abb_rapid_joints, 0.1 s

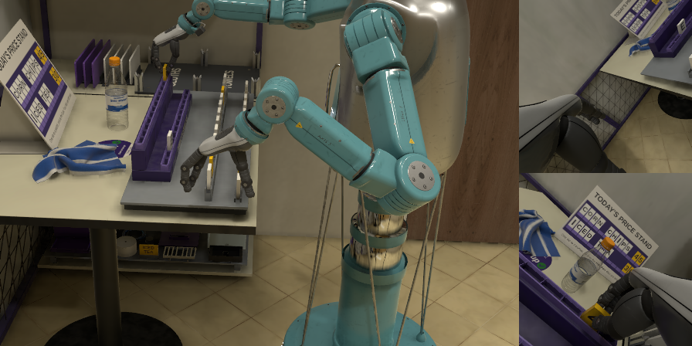R joints 68 33 -51 53 58 -52 1, 690 -314 918, 5 1 -100, 98 19 5, 4, tips 15 37 124, 24 55 126, 7 55 125. L joints -24 39 54 134 63 -87 -1, 304 464 974, 0 0 -100, -100 0 0, 96, tips 15 12 123, 21 -106 124, 4 -106 125. Torso joints 323. Base. Camera 1 1589 1599, 18 -87 -45, -97 -22 4
T_ROB_R: MoveAbsJ [68.1,32.8,-51.5,53.3,57.7,-52.2,1.0], vmax, fine, tool0;
T_ROB_R: g_MoveTo 3.6;
T_ROB_R: Set_thumb [15.0,36.7,124.2];
T_ROB_R: Set_index [24.2,55.1,125.6];
T_ROB_R: Set_middle [6.9,55.5,125.4];
T_ROB_L: MoveAbsJ [-24.3,38.8,54.0,133.7,62.8,-87.0,-1.3], vmax, fine, tool0;
T_ROB_L: g_MoveTo 96.0;
T_ROB_L: Set_thumb [15.2,11.9,123.1];
T_ROB_L: Set_index [21.2,-105.6,124.3];
T_ROB_L: Set_middle [4.1,-106.2,125.3];
Set_torso [323.4];
Set_base [0.0,0.0,0.0];

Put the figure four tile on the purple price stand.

T_ROB_R: MoveAbsJ [68.1,32.8,-51.5,53.4,57.7,-52.2,1.1], vmax, fine, tool0;
T_ROB_R: g_MoveTo 0.0;
T_ROB_R: Set_thumb [16.0,44.8,122.2];
T_ROB_R: Set_index [23.2,51.1,124.6];
T_ROB_R: Set_middle [5.9,51.5,124.4];
